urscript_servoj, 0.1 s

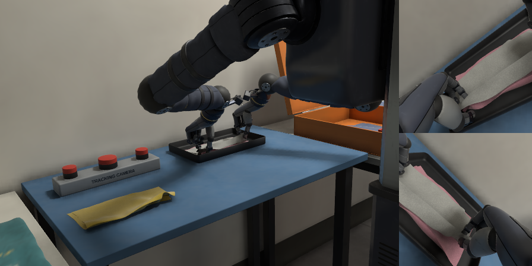R joints 32 22 -36 85 24 -63 19, 616 -150 35, 1 0 -100, 97 24 1, 0, tips 15 39 123, 16 54 124, 6 45 63, -10 43 56, -22 42 51. L joints 58 20 -87 85 23 -72 83, 583 45 26, 0 0 -100, -99 -12 0, 15, tips 15 -26 124, 15 -68 125, 6 -43 74, -10 -40 66, -21 -39 59. Torso joints 752. Base. Camera -507 734 441, 82 -51 -26, -54 -84 -6
servoj([0.5499, 0.3882, -0.6284, 1.4760, 0.4181, -1.1034, 0.3254]) # right
rq_move(255) # right
set_thumb([0.015, 0.039, 0.123]) # right
set_index([0.016, 0.054, 0.124]) # right
set_middle([0.006, 0.045, 0.063]) # right
set_ring([-0.010, 0.043, 0.056]) # right
set_little([-0.022, 0.042, 0.051]) # right
servoj([1.0122, 0.3490, -1.5113, 1.4754, 0.4078, -1.2505, 1.4402]) # left
rq_move(216) # left
set_thumb([0.015, -0.026, 0.124]) # left
set_index([0.015, -0.068, 0.125]) # left
set_middle([0.006, -0.043, 0.074]) # left
set_ring([-0.010, -0.040, 0.066]) # left
set_little([-0.021, -0.039, 0.059]) # left
set_torso([0.752])
set_base([0.000, 0.000, 0.0000])

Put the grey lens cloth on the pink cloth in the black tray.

rq_move(254) # right
set_thumb([0.017, 0.054, 0.118]) # right
set_index([0.019, 0.040, 0.118]) # right
set_little([-0.021, 0.041, 0.051]) # right
servoj([1.0156, 0.3480, -1.5073, 1.4697, 0.4262, -1.2515, 1.4279]) # left
rq_move(217) # left
set_thumb([0.015, -0.027, 0.124]) # left
set_base([0.000, 0.000, -0.0001])
